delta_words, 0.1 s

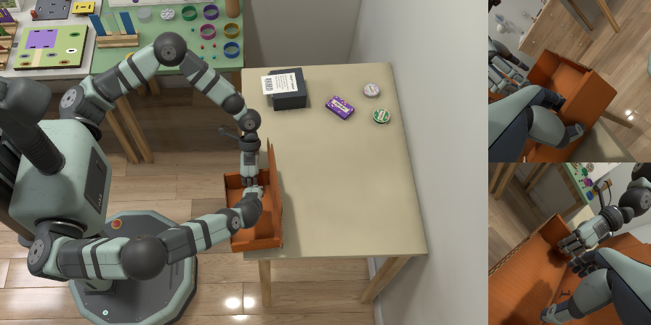R -43 1259 517, 13 99 -5, 4 4 100, 70, tips 12 -2 105, 17 81 106, 3 80 105, -11 81 102. L -62 1321 644, 0 100 -1, 2 1 100, 15, tips 14 -28 103, 17 -56 105, 3 -55 105, -11 -54 101. Base. Camera 2155, -5 88 47, 100 5 0

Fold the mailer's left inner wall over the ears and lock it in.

R right 0 tipaway 0 close 1t500500500i500500500m500500500r500501500 L down 1 tipaway 0 close 15t502479490i500516495m501507498r500501499
